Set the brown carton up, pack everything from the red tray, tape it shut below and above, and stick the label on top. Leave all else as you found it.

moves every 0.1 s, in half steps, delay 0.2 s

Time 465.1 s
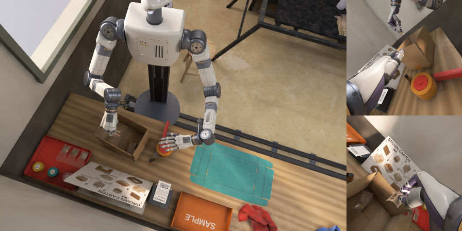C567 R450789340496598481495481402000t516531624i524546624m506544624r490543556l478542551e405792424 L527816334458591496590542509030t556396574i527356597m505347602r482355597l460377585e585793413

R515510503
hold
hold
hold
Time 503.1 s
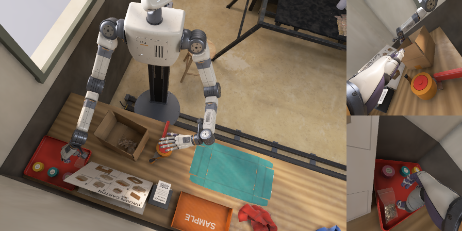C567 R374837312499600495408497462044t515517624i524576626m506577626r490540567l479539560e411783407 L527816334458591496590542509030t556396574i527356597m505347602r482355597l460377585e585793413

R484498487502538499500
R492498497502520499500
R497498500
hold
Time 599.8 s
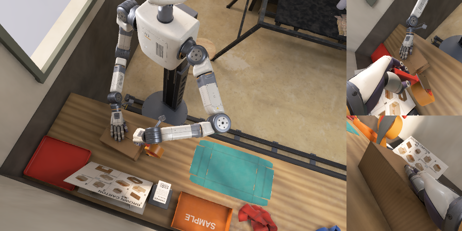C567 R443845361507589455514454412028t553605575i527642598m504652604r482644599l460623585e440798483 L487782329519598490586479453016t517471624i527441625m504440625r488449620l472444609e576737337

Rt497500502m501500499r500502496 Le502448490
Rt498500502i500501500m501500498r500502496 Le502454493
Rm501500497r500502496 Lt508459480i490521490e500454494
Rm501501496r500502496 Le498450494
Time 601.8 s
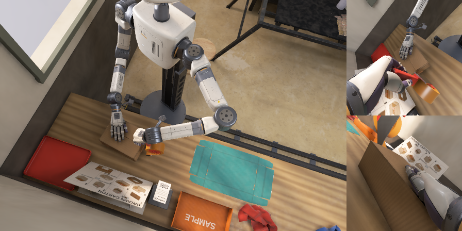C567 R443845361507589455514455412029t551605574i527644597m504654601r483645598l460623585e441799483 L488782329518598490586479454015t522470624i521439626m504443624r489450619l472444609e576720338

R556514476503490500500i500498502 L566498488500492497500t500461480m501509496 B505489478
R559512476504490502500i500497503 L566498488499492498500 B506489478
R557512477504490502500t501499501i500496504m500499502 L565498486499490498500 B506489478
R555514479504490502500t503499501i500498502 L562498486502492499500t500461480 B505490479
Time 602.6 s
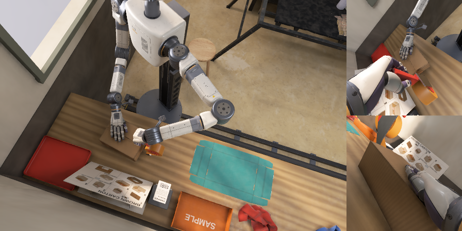C567 R443845361508589455513455412028t551605574i527643597m504654602r483645598l460623585e441799483 L488782329518598490586479454016t518470624i522439626m504441625r489450619l472444609e574717345

R533514490501494502500m500498502r499499501 L538500491500496497500t501462481 B504494487
R526512491503496500500t500499502 L530500492500496500500 B503495490
R517512496504496502500 L521498497 B502496493
R510512499i499498502 L514498498499498498500 B501498495
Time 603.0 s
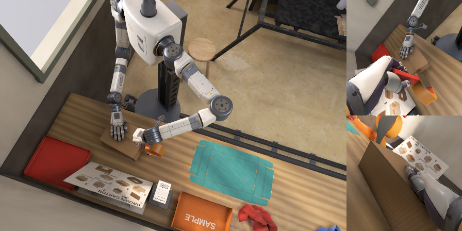C567 R443845361507589455514454412028t551605574i527643597m504653602r482645598l460623585e441798483 L487782329519598490586479453016t517470624i522439626m504440625r489450619l472444609e572716348

hold
Rt500500501
L499498498
hold
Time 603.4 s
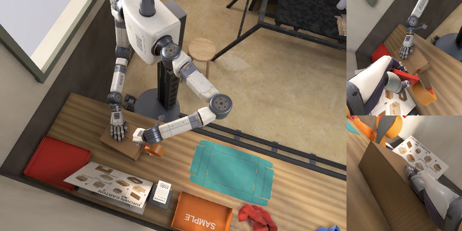C567 R443845361507589455514455412028t551605575i527643597m504653602r482645598l460623585e442798483 L487782329519598490586479454016t516470624i522439626m504440625r489450619l472444609e572715349

hold
R500506500500500500500t501499500 L488500505499500496500
R500512500e484498500 L475500511495500491500
R498518501t502498500m500499502r501499500e477498498 L460502518492498488500
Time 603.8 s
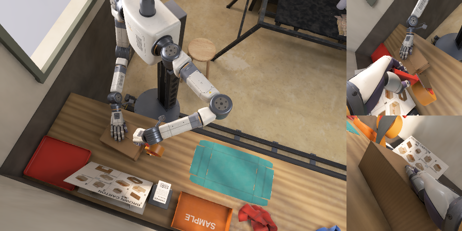C567 R443845361507589455514454412028t551605575i526643597m504653602r482645598l460623585e441798483 L487782329519598490586479454016t516470624i522439626m504440625r489450619l472444609e571715348

R497522503t500499501r501500500e482498497 L450504522491498484500
R498522504t499500502m500499502 L449506523490500482500
Rt501500502r500499501 L450504522493500485500
Rt498500501m500497503r500499501 L462502517500500497500
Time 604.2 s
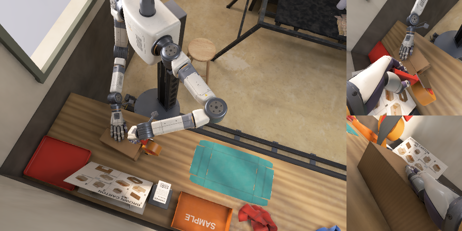C567 R443846360508588453513453413029t550605574i527643597m504654602r483645597l460623585e438798483 L479783333528595485584468456016t516470624i522439626m504439625r489450619l472444609e561718341

Rt499499501i500498503m501495505 L472502511508500512500
Rt497500500m501496504 L485500507515500527500
Rt498500500m501499501 L494498502519500534500
R498518504t499500500i500499502r500499501 L496496498516498531500i498526488m501514494r500501500
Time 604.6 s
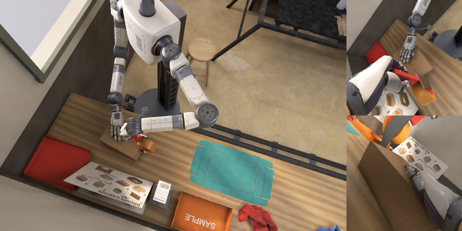C567 R443846360507588454513453413029t554604575i526643597m504653602r482645597l460623585e438798483 L471784336525596487585471455016t515470624i522439626m504439626r489450619l472444609e559718340

Rt501499500i500499501 L494496500512498524500t504464482i498527487m501516492
Rt503499501i500499501 L493496501509500516500
Rr499499502 Lt509460481i499522489m500513493r500502499
Rt503499500i500499501m499499501 Li499521490
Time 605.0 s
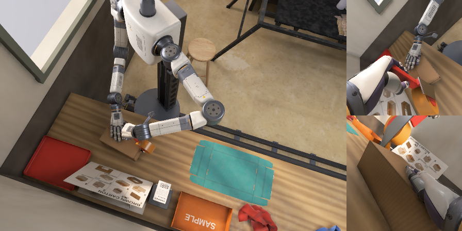C567 R443846360508588454513453413028t549606574i527644597m505653602r483645597l460623585e437798483 L471784337508600496589491454016t511471623i521442625m505439626r488449620l472444609e564717343

hold
Rt503499500r500499501 L493496504502500506500
Rt503499500 L490488506501498504500t511459481
Ri500498502m499498501 L487478509500494503500
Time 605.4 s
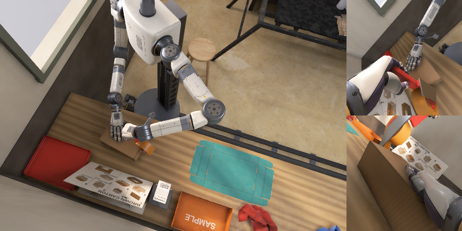C567 R443846360508588454513453413028t550605574i527644597m505654602r482645598l460623585e438798483 L471784336507600496589492454016t511472623i524443625m506438626r488450620l472444609e564717343

L481468511498488501500
L473462515496484498500t512459481i496521490m499515493
Rm499497503 L462470520493484492500
Rt501499500m499498502 L453480522491486489500
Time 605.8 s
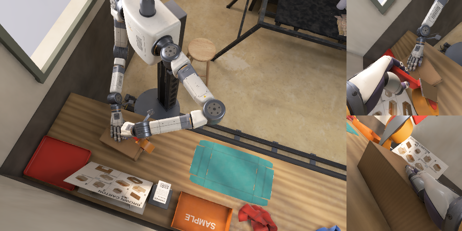C567 R443846360508588454513453413028t550605574i527643597m504653601r482645597l460623585e438798483 L469779338510599494591489460017t512472624i524443625m506438626r488450619l472444609e563717343

L449490523491490489500t511458480i503519493m500512494r500499501
Rt501500500i499498502m500498502 L446496523491492489500
L447502524491494489500
Rt501500501m500499502 L449510523491496489500i501520491r500498501e428502475
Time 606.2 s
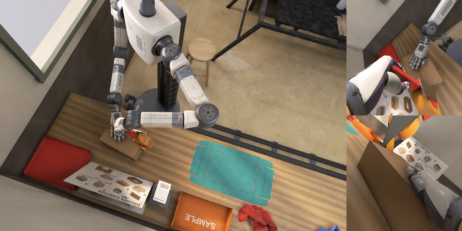C567 R443846360508588454513453413028t549605574i527643597m504653601r482645597l460623585e437798483 L461776342522597487592475470017t514473624i518442625m504441626r488451619l472444609e551719336

L450516522491498487500r499497501
L450518522491498487500
Rt502499500m500498503r500498502 L450516525492500488500
Ri501498502 L448514526495500491500r500501500
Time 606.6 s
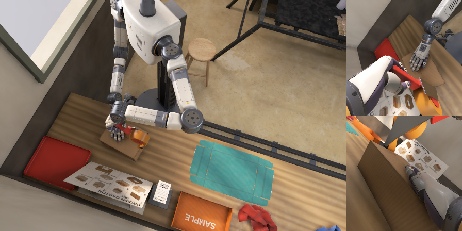C567 R443846360507588454513453413028t551606574i526643597m504653601r482645597l460623585e438798483 L452778346536591480588460475017t516473624i522442625m504441626r488449620l472444609e532720331

Rt503498500m501499502 L446508526
L447506524
Ri500498503r500499501 L457504521i498520490r500499500
Rt502499501m500498502 L471502515
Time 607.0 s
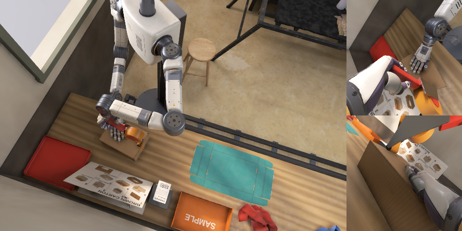C567 R443846360507588454513453413028t551605574i527643597m504654602r482645597l460623585e438798482 L441780352542587476585452477017t516473624i522442625m504441626r488449621l472444609e516722330

Rt503499501m500497503 L482502507
Rt501500501i499498502m500498502 Lr500501500
Rt499500500m500499501
Rt499500500r500499502
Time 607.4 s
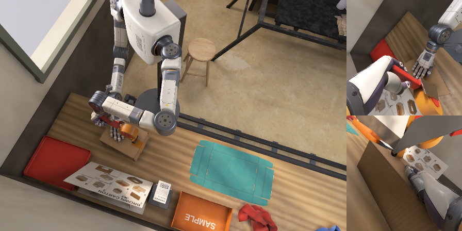C567 R443846360508588454513453413029t552605574i527643597m505653602r482645597l460623585e438798482 L435780355542588476585453477017t517473624i522442625m504441626r488448621l472444609e511722330

R500516506t498500500 Lm501512493r500499500
R500504506t498501500m500498502e497500505
R505492509504500502500r500499500e502504511
R519480526507506502500r500499501e533510529
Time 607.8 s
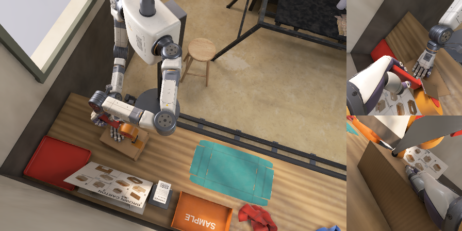C567 R443846360508589454513454412028t550605574i527643597m504654602r482645598l460623585e438798483 L435780355542588476585453477017t517473624i522442625m504441626r488449621l472444609e511722330

R532474546508514501500t505499500e566514549 Lr501502499
R545476564511520501500t506498500i500501499m500501499r500501499e586512560
R550486573514524501500i500502498e590506565 L498504501
R550492570515524503500t503499500e585498559 L485504505503502503500
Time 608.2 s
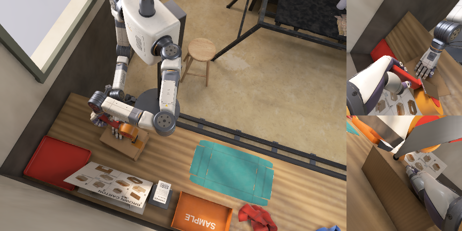C567 R448842368504591459507459409026t551605574i526642599m504652603r482644598l460623585e449800492 L435780355542588477585453477017t517473624i522442625m504441625r488449620l472444609e511722330

R544500563514522501500e574494549 L471504512506506500500
R527516537510518499500e545494530 L459504517506508500500
R513530515506512500500e515498511 L452504521507506502500
R503530503501506502500t501500500e497500500 L450504522505506503500
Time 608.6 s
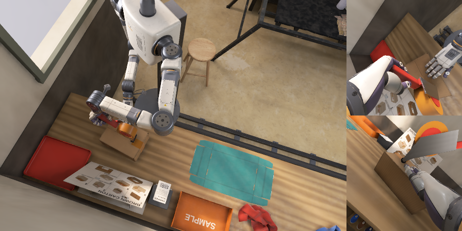C567 R458841382498595468491468406029t556604574i526643597m504653602r482645597l460623585e464799503 L431780357543587477584452473017t517473624i523442625m504441625r489450620l472444609e505722331

R500526500e493502498 L450504525504506502500
R500522500e493502495 L450504525503506503500e454500514
R498518501507500499500t497501500m500496505e496502495 L450504525504504505500e458500512
Rt496501500i500497504r500497504e498500494 L458504518504504505500e469502510
